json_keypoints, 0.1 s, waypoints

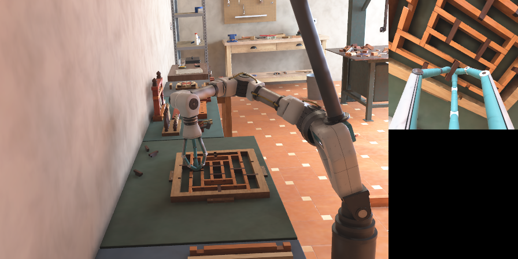R 600 -230 41, -6 -4 -100, 1 100 -4, 6, tips 0 -13 198, 4 6 197, -3 6 197. Base. Camera 548 1380 710, 3 -96 -29, -100 -1 -6
{"arm": {"points": [607.0, -225.6, 160.7, 599.9, -243.1, 41.5, 600.3, -217.3, 40.5], "thumb": [0.0, -12.9, 198.0], "index": [4.5, 6.3, 196.5], "middle": [-3.4, 6.4, 196.5]}, "base": [0.0, 0.0, 0.000]}

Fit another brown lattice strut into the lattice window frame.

{"arm": {"points": [607.8, -225.3, 157.9, 602.1, -249.3, 38.9, 602.5, -211.3, 37.3], "thumb": [0.0, 8.9, 189.3], "index": [-15.7, -8.8, 185.8], "middle": [16.8, -9.9, 184.9]}, "base": [0.1, 0.4, 0.000]}
